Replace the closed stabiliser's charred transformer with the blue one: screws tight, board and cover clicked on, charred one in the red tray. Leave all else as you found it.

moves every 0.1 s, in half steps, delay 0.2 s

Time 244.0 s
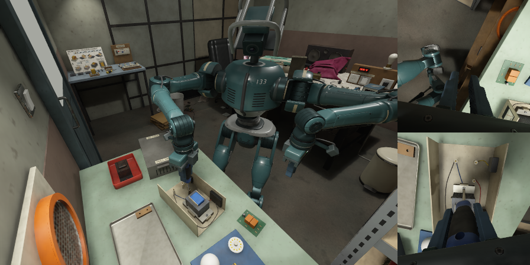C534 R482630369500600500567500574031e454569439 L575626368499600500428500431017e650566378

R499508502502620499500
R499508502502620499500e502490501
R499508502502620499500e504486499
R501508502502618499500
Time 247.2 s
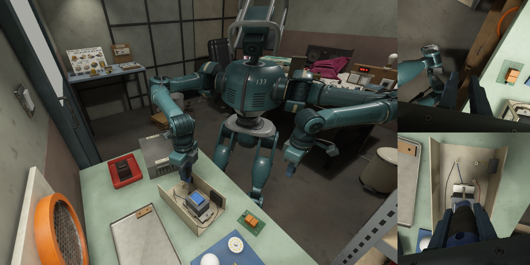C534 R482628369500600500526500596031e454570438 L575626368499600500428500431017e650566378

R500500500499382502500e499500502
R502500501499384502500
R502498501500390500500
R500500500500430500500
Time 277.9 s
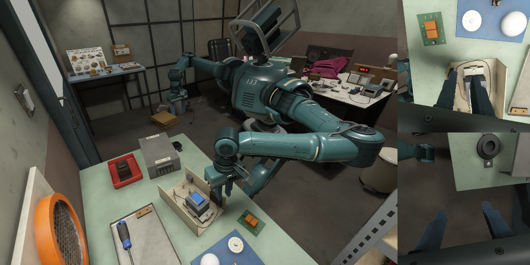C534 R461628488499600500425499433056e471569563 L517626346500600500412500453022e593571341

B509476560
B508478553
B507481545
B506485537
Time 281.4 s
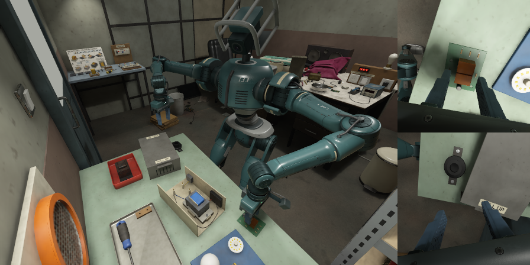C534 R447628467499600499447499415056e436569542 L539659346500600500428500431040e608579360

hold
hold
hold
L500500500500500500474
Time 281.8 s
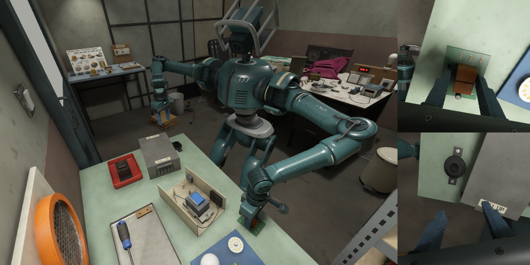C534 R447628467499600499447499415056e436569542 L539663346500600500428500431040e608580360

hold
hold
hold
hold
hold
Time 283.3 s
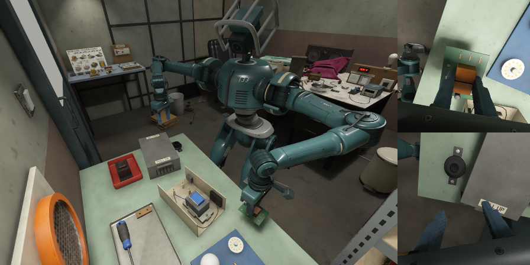C534 R447628467499600499447499415056e436569542 L538641346500600500428500431027e611574361

L421482535
L407494540
L402500545
L400500544
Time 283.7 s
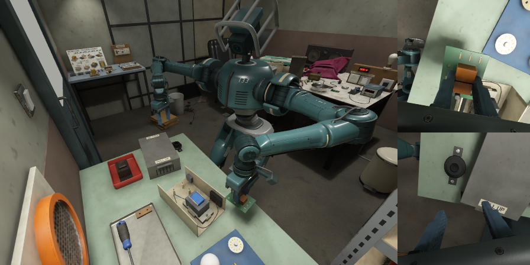C534 R447628467499600499447499415056e436569542 L522636354501600500428501431027e597570358

L400500544499500502500
L402500545
L402500545
L402500545
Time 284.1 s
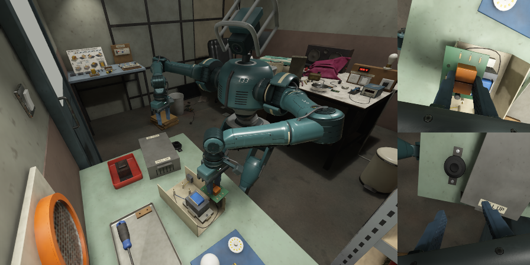C534 R447628467499600499447499415056e436569542 L501636364500600500428500431027e575569359

L399500546
L406504542e410500536
L432522530
L465538516
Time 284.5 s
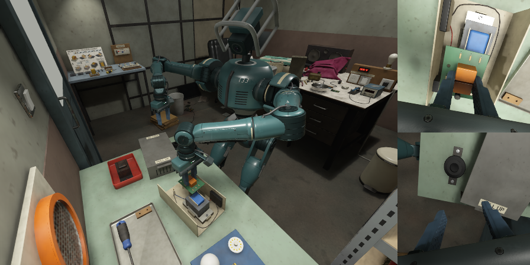C534 R447628467499600499447499415056e436569542 L479636374500600500428501431027e553570366

L488538505
L498528499
L500516500
hold
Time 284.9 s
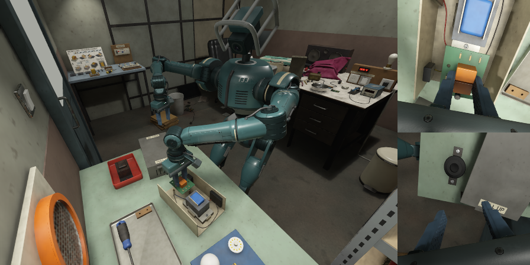C534 R447628467499600499447499415056e436569542 L475643376500600500428500431027e548574368

hold
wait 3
L498498499
hold
L500498500
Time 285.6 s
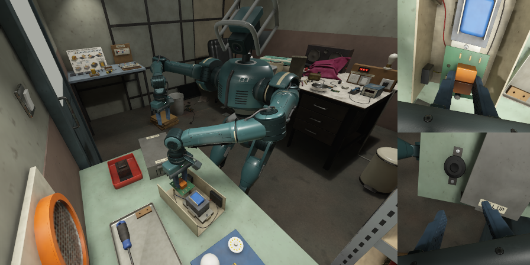C534 R447628467499600499447499415056e436569542 L474644376500600500428500431027e548574368

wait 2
L502510501500502500500
L503520503
L503528503
L500528500
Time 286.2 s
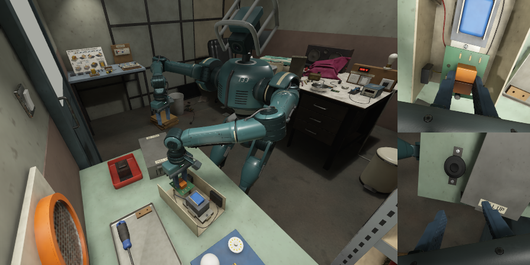C534 R447628467499600499447499415056e436569542 L475645376500600500427500431027e548575368

L500524500
L500518500
hold
L500502500
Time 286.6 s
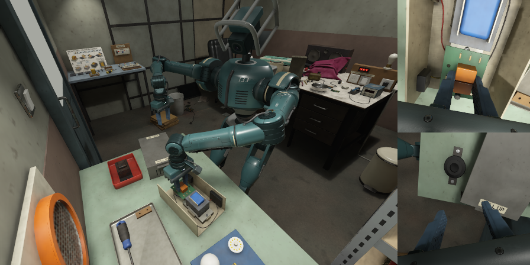C534 R447628467499600499447499415056e436569542 L475651376500600500427500431027e548578368

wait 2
L500500500
hold
L500504500
L500508500
L500510500
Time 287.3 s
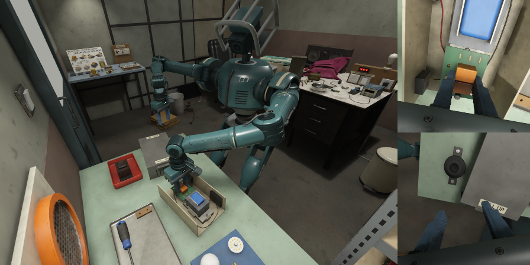C534 R447628467499600499447499415056e436569542 L475652376500600500427500431027e548578368

L500508500
L500508500
L500508500
L500508500
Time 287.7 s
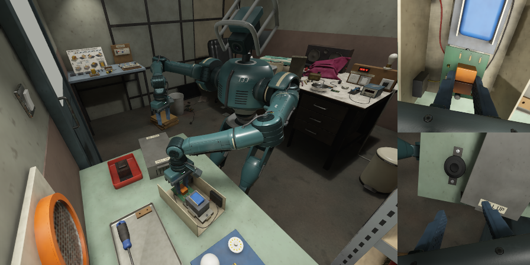C534 R447628467499600499447499415056e436569542 L475654376500600500427500431027e547579368

L500510500
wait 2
L500516500
L500520500
L500526500
L502530501
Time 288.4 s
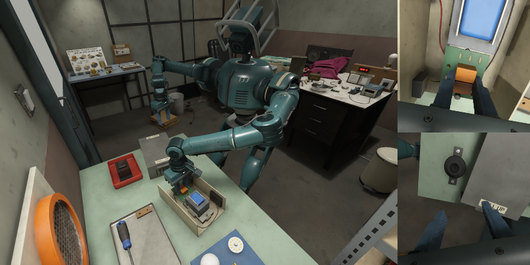C534 R447628467499600499447499415056e436569542 L475654376500600500427500431027e547579368

L502532501
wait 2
L502534501
L502536501
L502538501
L502540501
hold
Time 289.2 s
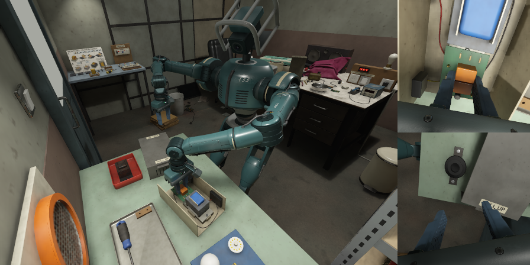C534 R447627468499600499447499415056e436569542 L475654376500600500427500431027e547580369

hold
L502542501
L502544501
L502546501
hold
L502546501
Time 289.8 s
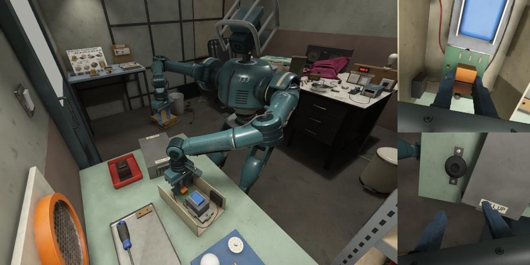C534 R447627468499600499447499415056e436569542 L475654376500600500427500431027e547580369

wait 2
L502534501
L502524501
L500510500
L500498500
L500496500
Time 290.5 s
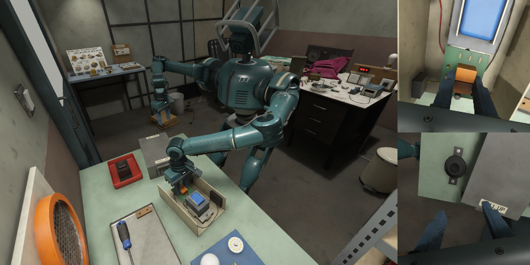C534 R447628467499600499447499415056e436569542 L475654376500600500427500431027e547580368

hold
hold
hold
L500500500500500500500
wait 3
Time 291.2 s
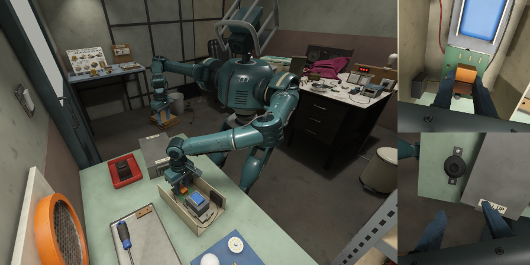C534 R447628467499600499447499415056e436569542 L475654376500600500427500431027e547579368

L500500500500500500515
hold
hold
hold
R500500500500498500503 L502500501
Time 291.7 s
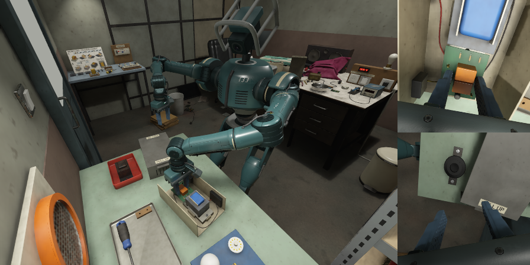C534 R447628467499600499447499415056e436569542 L475654376500600500427500431042e547579368

R496502501500486500500 L502488501
R492506500500470500505 L500470500
R484510500500442500500 L498444499
R475512502499418502505 L498422501500502500509
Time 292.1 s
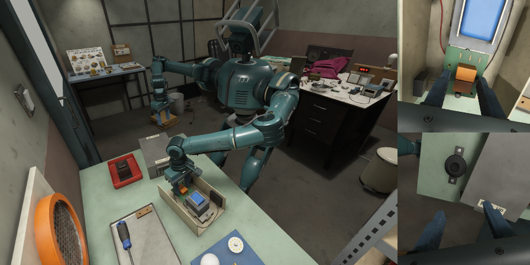C534 R446628467500600499457499410064e436570542 L475651376500600500427500431042e548578368

R470514503499402502500 L488424515500506500500
R468514502501398502506e500504500 L474446535501512498521
R468514502502398501500e500502500 L462474552501516498500
R468514502500398500506e501502504 L455492561500520500518
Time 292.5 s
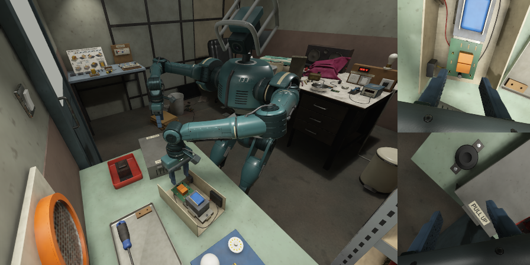C534 R440631468500600500523500403075e436571543 L472636380500600500424500435060e546571369

R470514503500398500500 L452500566500522500500
R471514501499396502505 L451502568500522500517
R471514501499398502500 L452502566500522500500
R470514503499398502506 L455502563502520501507
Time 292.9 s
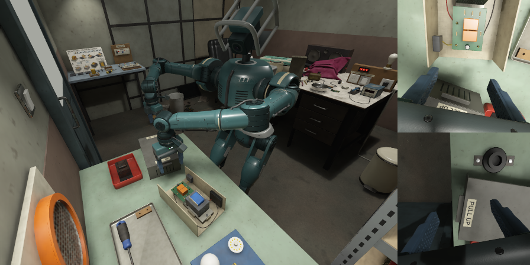C534 R433634468500600500584500446086e436573543 L462635394500600500415500448087e535571378

R470512503499398502500 L465512549502516501500
R470514503500402500500e499500496 L478526529500510500500
R477522500500422500500 L491532512
R485532500500448500500 L497526503
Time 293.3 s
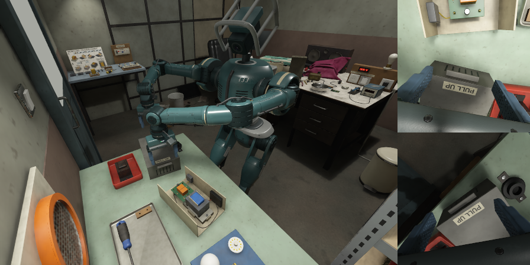C534 R427637469500600500598500518092e435574543 L455638404501600500409501458094e527574386

R494534500500472500500 L500516500
R498528499 L500506500
R500516500
R500506500
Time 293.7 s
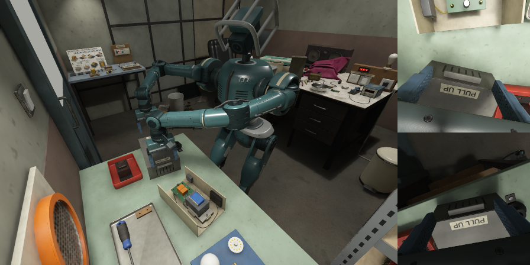C534 R425643469500600500591500542092e435576542 L454642405501600500409501458094e527576387

hold
hold
R501508498 L500510500500502500500
R502518499499500502500 L498524499499502502500
R502534499 L498538501
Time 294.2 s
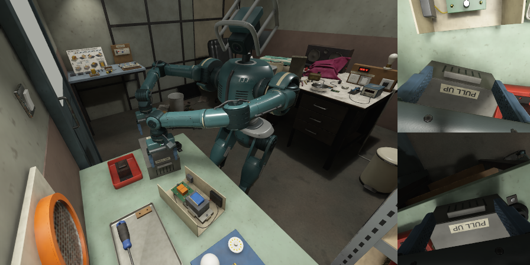C534 R425644469500600500591500542092e435576542 L454642405500600500409500458094e527576387

R502544499 L499546504
R502546494 L498546506
R502540492 L496540507
R502530492 L496530507
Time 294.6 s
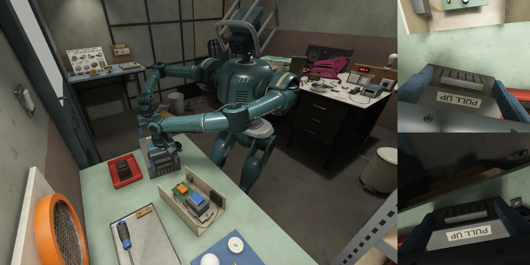C534 R426652468500600500591500542092e434579540 L454650405500600500409500459094e526581387

R503520495 L497520503
R502510499 L499510502
hold
hold
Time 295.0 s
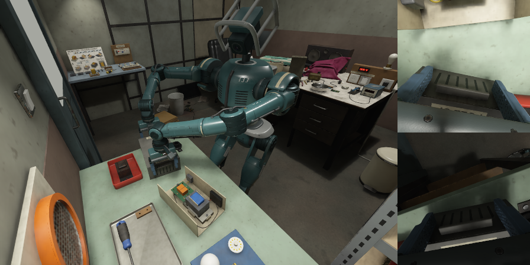C534 R426658467500600500591500542092e434581538 L453656406500600500409500459094e525584389

R500500500500500500463 L500500500500500500461
hold
hold
hold
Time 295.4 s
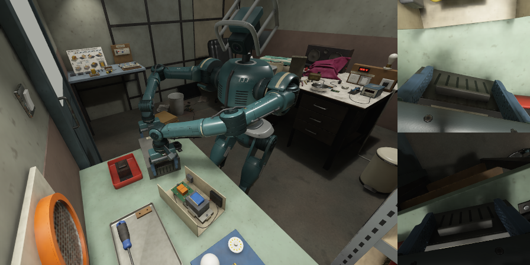C534 R426658467499600500591501542087e434581538 L453656406500600500409500459084e525584389

hold
hold
hold
hold
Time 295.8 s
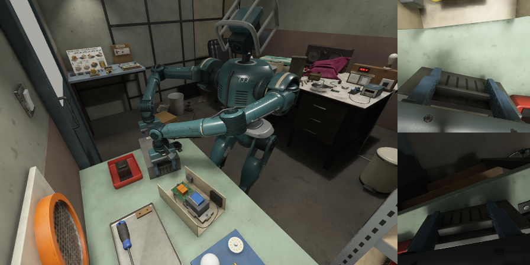C534 R426658467499600500591501542069e434581538 L453656406500600500409500459069e525584389

R500484500 L500484500
R500464500 L500464500
R500438500 L500438500
R502418501e505470514 L500420500
R500410500e504464507 L500412500
